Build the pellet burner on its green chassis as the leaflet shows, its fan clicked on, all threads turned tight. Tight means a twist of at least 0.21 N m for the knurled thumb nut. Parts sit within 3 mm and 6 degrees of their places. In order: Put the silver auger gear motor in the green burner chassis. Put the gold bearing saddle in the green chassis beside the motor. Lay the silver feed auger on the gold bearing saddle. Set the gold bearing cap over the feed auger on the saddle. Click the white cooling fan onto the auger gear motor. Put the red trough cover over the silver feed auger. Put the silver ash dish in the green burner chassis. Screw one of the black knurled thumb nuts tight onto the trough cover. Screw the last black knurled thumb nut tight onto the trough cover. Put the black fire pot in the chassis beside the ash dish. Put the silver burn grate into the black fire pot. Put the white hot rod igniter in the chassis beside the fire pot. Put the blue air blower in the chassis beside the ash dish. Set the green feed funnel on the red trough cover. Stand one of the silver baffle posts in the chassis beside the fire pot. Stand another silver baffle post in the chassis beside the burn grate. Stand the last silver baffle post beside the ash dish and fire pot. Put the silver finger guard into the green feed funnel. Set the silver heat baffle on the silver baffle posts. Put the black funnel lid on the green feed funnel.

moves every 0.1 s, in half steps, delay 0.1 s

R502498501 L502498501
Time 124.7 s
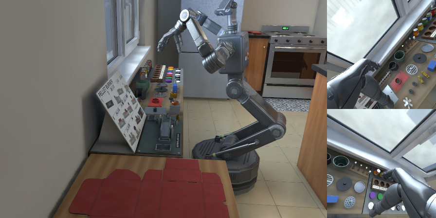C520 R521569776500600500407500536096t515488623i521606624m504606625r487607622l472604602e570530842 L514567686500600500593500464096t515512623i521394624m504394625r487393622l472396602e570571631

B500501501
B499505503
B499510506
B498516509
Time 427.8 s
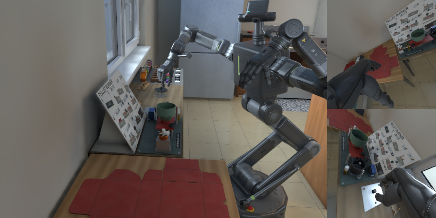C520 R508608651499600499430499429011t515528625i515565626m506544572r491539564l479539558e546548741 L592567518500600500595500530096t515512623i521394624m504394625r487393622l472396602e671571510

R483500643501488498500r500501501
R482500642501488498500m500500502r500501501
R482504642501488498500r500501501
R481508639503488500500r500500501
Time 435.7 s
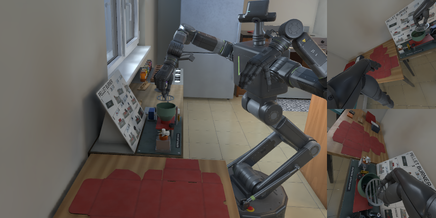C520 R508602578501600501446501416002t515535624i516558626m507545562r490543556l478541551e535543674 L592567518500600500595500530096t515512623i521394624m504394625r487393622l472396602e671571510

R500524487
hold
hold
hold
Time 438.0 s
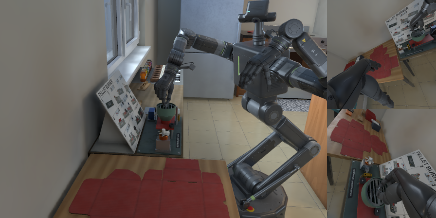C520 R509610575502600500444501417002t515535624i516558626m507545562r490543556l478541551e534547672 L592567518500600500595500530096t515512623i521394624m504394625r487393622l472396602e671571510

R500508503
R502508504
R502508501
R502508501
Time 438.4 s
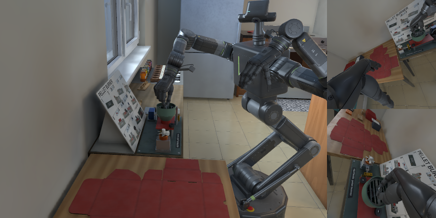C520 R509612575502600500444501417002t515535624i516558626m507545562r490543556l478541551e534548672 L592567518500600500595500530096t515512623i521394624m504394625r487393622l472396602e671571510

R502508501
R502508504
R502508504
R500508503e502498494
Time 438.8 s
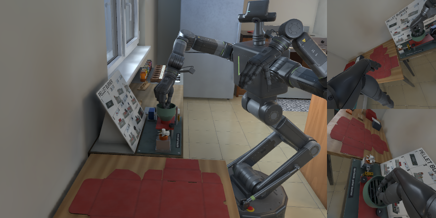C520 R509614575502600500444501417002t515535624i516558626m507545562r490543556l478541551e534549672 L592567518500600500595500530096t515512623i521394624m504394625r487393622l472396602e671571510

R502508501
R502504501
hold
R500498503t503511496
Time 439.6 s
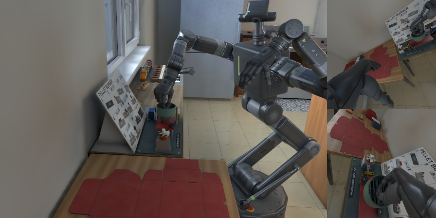C520 R509616575502600500444501417002t516534624i516558626m507545562r490543556l478541551e534549672 L592567518500600500595500530096t515512623i521394624m504394625r487393622l472396602e671571510

hold
Rt501509498i501491497
Rt500503499i500497499
Rt500499500i500501500
Rt500499500i500501500
R500490503t500498500i500502500
R502482501i500502500
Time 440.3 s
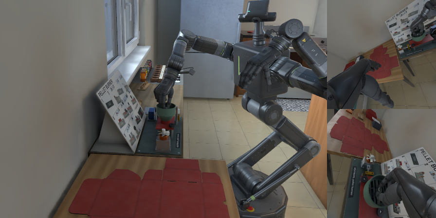C520 R509616575502600500444501417005t515532624i516560626m507545562r490543556l478541551e534549672 L592567518500600500595500530096t515512623i521394624m504394625r487393622l472396602e671571510

R502470501t500496500i499504500
R503468503
R502476504t500499500i499503500m500499504r500500503l500499502
Ri500502500m500500505r500499504l500498505
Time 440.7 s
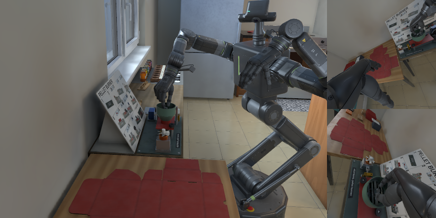C520 R509611575502600500444501417011t515528624i515563626m507545562r490543556l478541551e534547672 L592567518500600500595500530096t515512623i521394624m504394625r487393622l472396602e671571510

Rm500499507r500498507
Rm500499504
Rm500500502r500501503l501500502
Rt500498500i500502500m499500501r500501501
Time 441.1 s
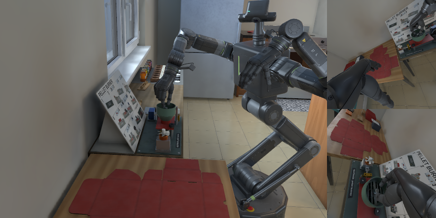C520 R509610575502600500444501417010t515529624i515565626m507544569r490541563l478539556e534547672 L592567518500600500595500530096t515512623i521394624m504394625r487393622l472396602e671571510

Rt500490502i500512502m499500512
Rt499476503i501524502m498508534r500500501
Rt500466499i504532499m498536550r500499501l500500501
Rt500470496i507526496m498558540r500499501l500500502
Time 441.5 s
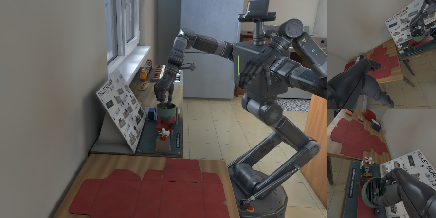C520 R509610575502600500444501417037t515512627i516583628m505547596r490542564l479539557e534547672 L592567518500600500595500530096t515512623i521394624m504394625r487393622l472396602e671571510

Ri507522496m502547518r500499501
Rt500473494i505525494m503529502r500499501
Rt502466493i505527493m502528500
Rt502461491i504529491m502531498
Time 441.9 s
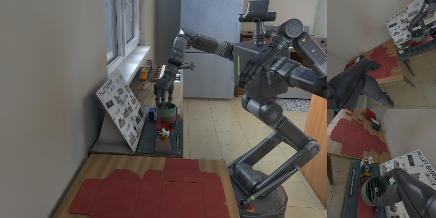C520 R509610576502600501444502417056t514515627i522587629m506585626r490540566l479539559e534547672 L593567518500600500595500530096t515512623i521394624m504394625r487393622l472396602e671571510

Rt502455488i504531489m501535496
R500500497499500502500t503450485i504534488m501538494
Rt503445482i504537486m501542492
Rt503441479i505539484m500545490
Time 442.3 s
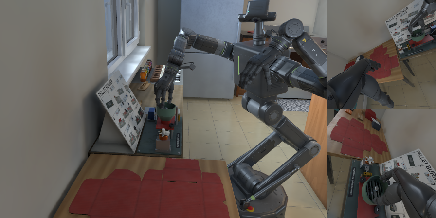C520 R509610576502600502444503417056t514517627i523589628m507586627r490540566l479539559e535547672 L593567518500600500595500530096t515512623i521394624m504394625r487393622l472396602e671571510

R498490506t501474495i502515495m500500499
R496478523t499512502i499481504m499484501
R487458555i497471507m499480502
R483466594t500517502i499480502m499493499e490472586
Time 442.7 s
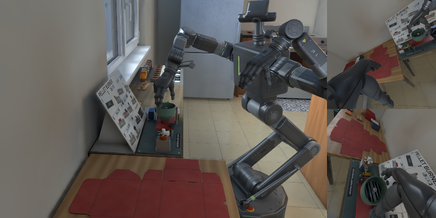C520 R508606579501600501444501417086t515495624i524596625m506596626r490540566l479539559e534545677 L592567517500600500595500530096t515512623i521394624m504394625r487393622l472396602e671571510

R475480625t500514501i499485501m500489500e492480614
R471490639t500511500i500487500m500488500e497488626
R470498643500498500500t500510500i500488500m500488500e502504630
R472502644t500509500i500488500m500488500e510512630
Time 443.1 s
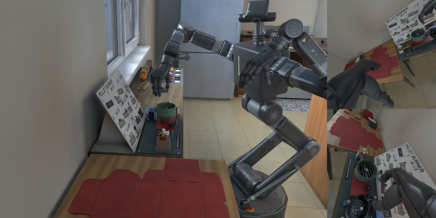C520 R503603605501600500444500417054t515510624i524577625m506582625r490540566l479539559e533542701 L592567518500600500595500530096t515512623i521394624m504394625r487393622l472396602e671571510

R472512644t500510500i500495500m500488500e519518626
R472526641502500501500t500510500i500495500m500490500
R472548631t500510500i500497500m500495500
R475576615t500501500
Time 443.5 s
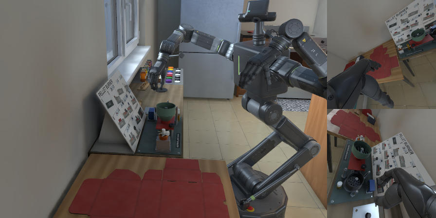C520 R497609632500600500445500417032t515522625i524569625m506569625r490540566l479539559e538547725 L593567518500600500595500530096t515512623i521394624m504394625r487393622l472396602e671571510

R482600592t500505499i500495499m500495499r500501499l500500499e516552561
R488612563500498500500t500500499i500499500m500499500r500500501l500499500e507552535
R494606537t500505499i500499499m500499499r499500500e498546512
R496588520t500501500i500502500m500501500r500500501l501500501e494538500
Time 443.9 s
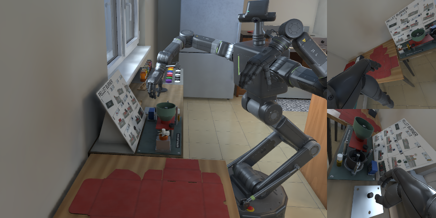C520 R494627646500600500445500416027t515525624i524566625m506567625r490540566l478539559e540555733 L593567518500600500595500530096t515512623i521394624m504394625r487393622l472396602e671571510

R498556509t500502500i500499500m500499500e494524495
R500528503t501505499i500497500m500497499r500500498l500501498e495510493
Rt501510498i499495499m500495499r500500497l500500497e500500500
Rt500498501i500502501m500502501r500500501l500500501
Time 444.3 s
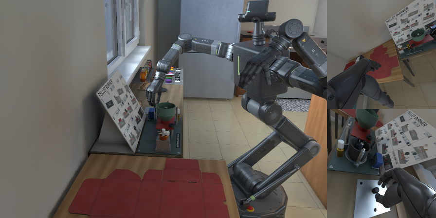C520 R494637647500600500445500416018t516531623i523564624m506564624r490540564l479539558e539561733 L592567518500600500595500530096t515512623i521394624m504394625r487393622l472396602e671571510

Rr500500502l500500502
hold
hold
hold
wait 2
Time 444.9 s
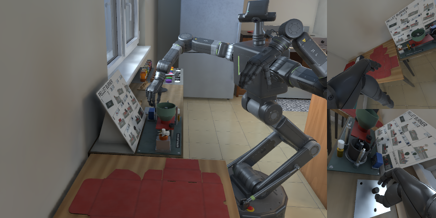C520 R494637647500600500445500416027t515526624i524567626m506568625r490540566l478539560e539561733 L593567518500600500595500530096t515512623i521394624m504394625r487393622l472396602e671571510

R500498500
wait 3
R500512500
R498526499
R497536500
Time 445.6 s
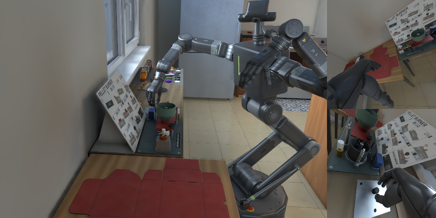C520 R494638647500600500445500416027t515526624i524567626m506568625r490540566l478539560e539561733 L593567518500600500595500530096t515512623i521394624m504394625r487393622l472396602e671571510

R499532502499500502500
R500522503
hold
hold
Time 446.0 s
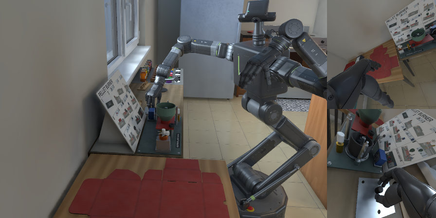C520 R493644647500600500445500416027t515526624i524567626m506568625r490540566l478539560e538564732 L592567518500600500595500530096t515512623i521394624m504394625r487393622l472396602e671571510

hold
R499500502t500506500i500494500m500495500
hold
Rt500506500i500493500m500494500
R502500501t500502500i500493500m500494500
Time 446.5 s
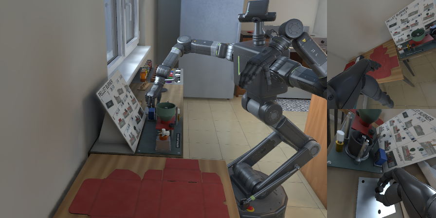C520 R493645647500600500445500416019t515530625i524563626m506564626r490540566l478539560e538565732 L592567518500600500595500530096t515512623i521394624m504394625r487393622l472396602e671571510

Rt500499500i500498500m500494500
Ri500499499m500494500
Rt500508498i499494498m500498499
Rt501518495i498490497m500496497r500500497l501500498
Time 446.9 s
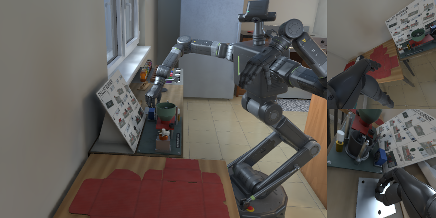C520 R493645646500600500445500416015t515529625i524560626m506558626r490540566l478539560e538565731 L592567518500600500595500530096t515512623i521394624m504394625r487393622l472396602e671571510

Rt502522493i498489497m500494496
Rm500493496r500500497l501500497
Ri498489496m499492496r500500497
Rt502520493i498488496r500500497l501500498
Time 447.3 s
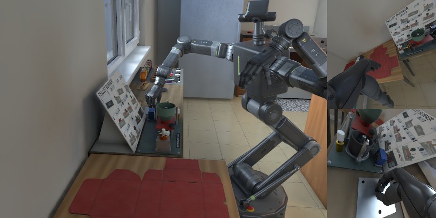C520 R493645647500600500445500416011t515532624i524558626m507558625r490540563l479539557e538565732 L593567518500600500595500530096t515512623i521394624m504394625r487393622l472396602e671571510

R502496501t502521493r500500497l500500498
R502492501r500500497l500500498
R502474501m500492496l500500498
R500452500t503522492i496487495m500491496r500501497l500501498
R503422497t504525490i496486494m500490495l500501498e508460506
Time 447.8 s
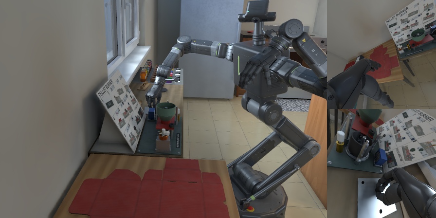C520 R494644647500600500445500416010t514532624i525558626m506558625r490540559l479540554e538564732 L592567518500600500595500530096t515512623i521394624m504394625r487393622l472396602e671571510

R506402490t504526490i496485494m500489495
R514388478r499501499l500501499
R520392462l500501499
R529406441
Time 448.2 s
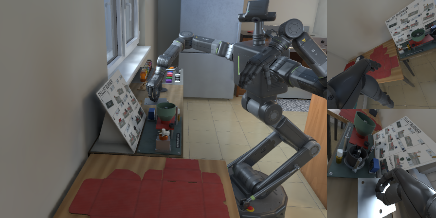C520 R494627645499600500445499416010t514533624i525558626m506558625r490541557l478541552e539556733 L592567518500600500595500530096t515512623i521394624m504394625r487393622l472396602e671571510

R538428422r500502499e484450447
R546456405
R550478398
R550496398
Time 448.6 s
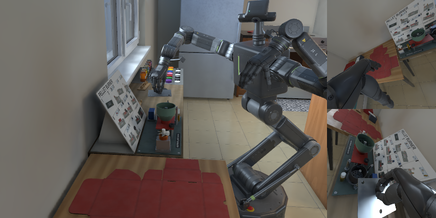C520 R501612630500600500445500416010t514533624i525558626m506558625r490543556l478542551e537548724 L592567518500600500595500530096t515512623i521394624m504394625r487393622l472396602e671571510

R546502405e481484411
R536514430
R522522458
R511520483t505526490
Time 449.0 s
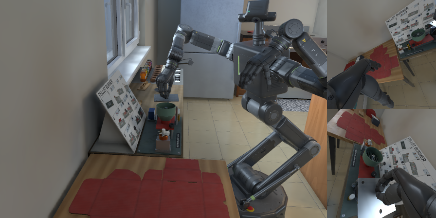C520 R510614610500600500445500416010t514533624i525558626m506558625r490543556l478542551e533546706 L592567518500600500595500530096t515512623i521394624m504394625r487393622l472396602e671571510

R504508495
hold
hold
hold
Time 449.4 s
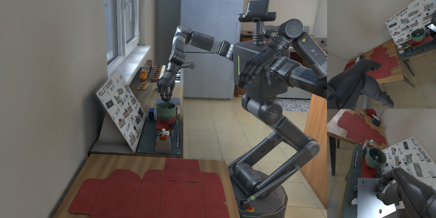C520 R511616609500600500445500416010t515533624i525558626m506558625r490543556l478542551e532546705 L592567518500600500595500530096t515512623i521394624m504394625r487393622l472396602e671571510

R500498503502504501500
R499500504502510504500
R500504503503512505500
R500506503
R502508501
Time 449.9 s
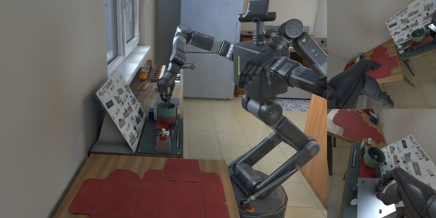C520 R511616609498600501441500419010t515533624i525558626m506558625r490543556l478542551e532546704 L592567518500600500595500530096t515512623i521394624m504394625r487393622l472396602e671571510

R500508503
R500508503
R500508503
R503508503
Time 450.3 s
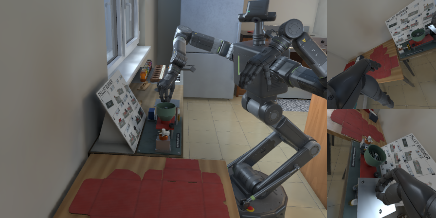C520 R511619609497600502440500420010t515533624i525558626m506558625r490543556l478542551e532547703 L592567518500600500595500530096t515512623i521394624m504394625r487393622l472396602e671571510

R503508503t506526490i496484494
R503506503
hold
hold
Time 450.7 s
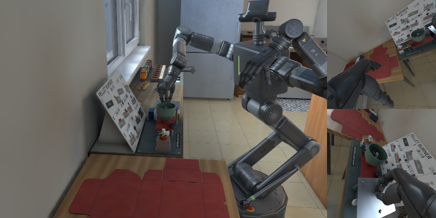C520 R511620609497600501440499420010t516533624i526558626m506558625r490543556l478542551e532548703 L593567518500600500595500530096t515512623i521394624m504394625r487393622l472396602e671571510

Rt504520493i496488495m500492496
R500502503t501507498i498496499m500497499
R500500503t500499500i500501500m500501500
R500496503t500499500m500501500
R500482503t500499500i500502500m500502500
R500462500t500498500i500502500m500503500e506478502
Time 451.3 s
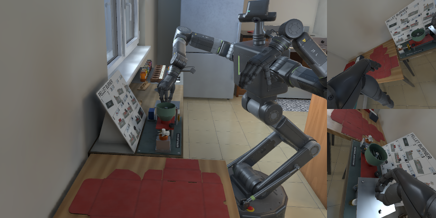C520 R511620609497600502440500420015t515530625i526560626m506560625r490543556l478542551e532547703 L592567518500600500595500530096t515512623i521394624m504394625r487393622l472396602e671571510

R500432487t500495499i500506499m500506499r500499501l500499501e511464491
R500416466498498499500t500490500i499511499m500510500r500499502l500499504e512456473
R498422425498496499500t500487500i499515499m500514500r500498506l500499503
R497448392500494497500t500485500i499516500m500516501r500499504l501499505
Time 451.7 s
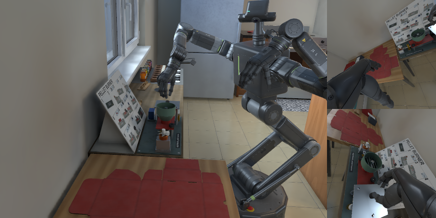C520 R510607604498600501441500419031t515523624i525569626m506568625r490542558l478540553e533542702 L592567518500600500595500530096t515512623i521394624m504394625r487393622l472396602e671571510

R497476374500492497500t500484500i499516500m500517500r500497504l501499504
R495494380497494497500t500483500i499516500m500517500r500498503l501499504e506520385
R495514407498496499500t500483500i499517500m500517500r500499503l500500502
R497524442497498500500t500483498i500517499m500517500l500500502
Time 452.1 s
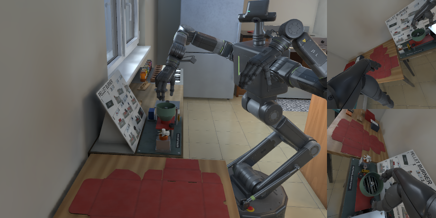C520 R509604578500600501445501417079t515499625i524594626m506593626r490539564l479539559e534544676 L592567517500600500595500530096t515512623i521394624m504394625r487393622l472396602e671571510

R499522473t500490499m500512500
Rr500501501
Rr500501501
Rr500501501
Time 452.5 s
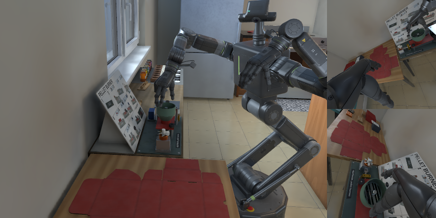C520 R509607575500600500445500416096t515489623i524605625m507605626r490540565l478539560e534547673 L592567518500600500595500530096t515512623i521394624m504394625r487393622l472396602e671571510

hold
hold
R500514503
R500528503500498500500
R500540503
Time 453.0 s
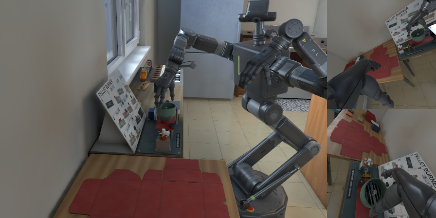C520 R509610575500600500445500416096t515489623i524605625m507605626r490540566l478539560e534548673 L592567518500600500595500530096t515512623i521394624m504394625r487393622l472396602e671571510

R500536503
R500524503
hold
hold
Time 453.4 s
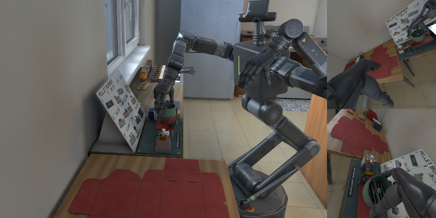C520 R509615575500600500446500416096t515489623i524605625m507605626r490540566l478539560e533551672 L592567518500600500595500530096t515512623i521394624m504394625r487393622l472396602e671571510

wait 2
R502498501t500506501i500496501m500498500
Rt500508501i500494501m500496500
Rt500503501m500496500
R502498501i500501500m500496500
Rm500496500
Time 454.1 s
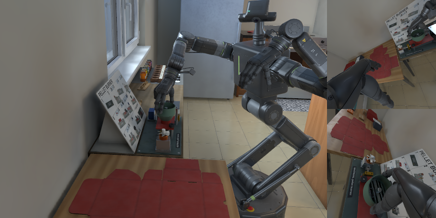C520 R509615575500600500446500416093t515493624i524600626m506601626r490540566l478539560e533551672 L592567518500600500595500530096t515512623i521394624m504394625r487393622l472396602e671571510

Rm500496500
Rt500502501m500495500
Rm500495500
Rt500505501m500499500
R500500503500502500500t500513503i499496501m500497500r500500499l501500498
R500500503500508500500t500518504i499493502m500493500r500500497l501500497
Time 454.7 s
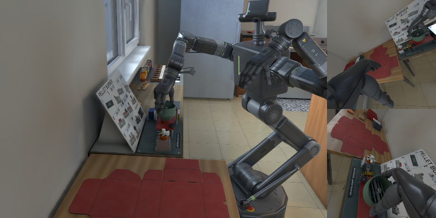C520 R509615575500600500445500416092t515492624i524602626m506596625r490540566l479539560e533551672 L592567518500600500595500530096t515512623i521394624m504394625r487393622l472396602e671571510

R500498503500516500500t501519503i499492502m500491500
R502500501500522500500r500500497l501500497e509484484
R500500500500522500500r500500497
R502500501499522502500l500500498
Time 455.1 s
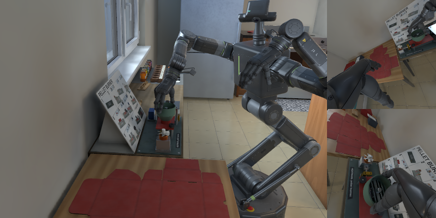C520 R509615575500600500436500423089t515494625i524601626m506596625r490540562l479539556e535548670 L593567518500600500595500530096t515512623i521394624m504394625r487393622l472396602e671571510

R500500503499522502500r500500497l500500498
hold
R499498502500506500500m500491500r500501497l500501498
hold
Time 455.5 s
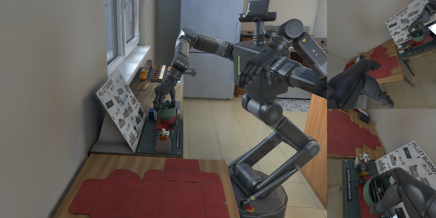C520 R509615575500600500429500430089t515494625i524601626m506596625r490540559l479539554e535547669 L593567518500600500595500530096t515512623i521394624m504394625r487393622l472396602e671571510

hold
R502500501t500508502i500496501m500495500
Rt499500500i500499500m500501500r500499501l500499501
Rt501500500i500501500
R500498503t501500500i500502499m500502500
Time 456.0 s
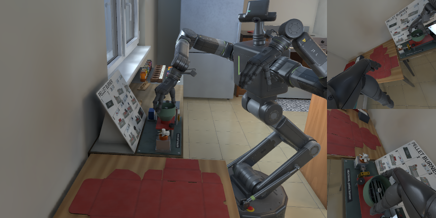C520 R509615575500600500428500430092t514491624i524601626m506597625r491540558l478540553e535547669 L593567518500600500595500530096t515512623i521394624m504394625r487393622l472396602e671571510

R500488503i500502499m500502500
R500476503t500499500m500503500
R502462501t500499500i500501500
R502456501m500502500e507478498
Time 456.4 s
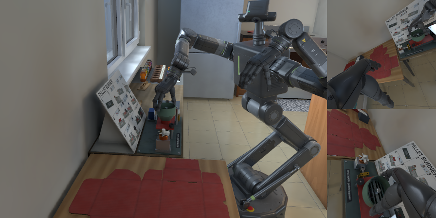C520 R509612575500600500428500430096t515490624i524604625m506600626r491540559l478539553e536546669 L592567518500600500595500530096t515512623i521394624m504394625r487393622l472396602e671571510

R502466501m500505500r500500503l500500502e508478496
Rt500499500i500501500r500500504e505488497
Rr500499503
Rr500500502l501500502
